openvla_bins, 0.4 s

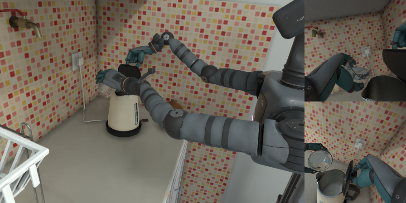R -103 -157 1074, -39 91 14, -89 -41 21, 5, tips 14 33 124, 15 61 125, 7 45 63, -10 43 56, -22 42 51. L -182 -77 970, -42 27 86, 71 70 13, 64, tips 16 -7 124, 20 -86 125, 4 -86 125, -13 -88 121, -27 -86 109. Camera 635, 8 -89 -44

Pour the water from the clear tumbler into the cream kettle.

128 128 128 128 128 128 0 128 128 128 128 128 128 128 128 128 128 128 128 128 128 128 131 122 129 80 106 181 131 128 128 128 128 128 128 128 128 128 128 128 128 128 128 128
